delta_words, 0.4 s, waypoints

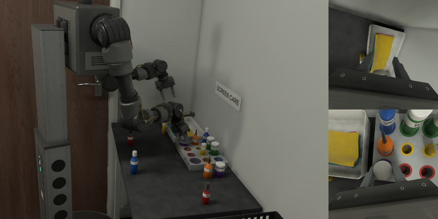R 166 740 1558, 36 91 21, 51 0 -86, 45. L 73 598 1850, 33 94 9, 91 -35 23, 55. Base. Camera 797, 3 34 94, 100 -7 0

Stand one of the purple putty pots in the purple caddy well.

R right 0 open 10 L right 0 B500500500
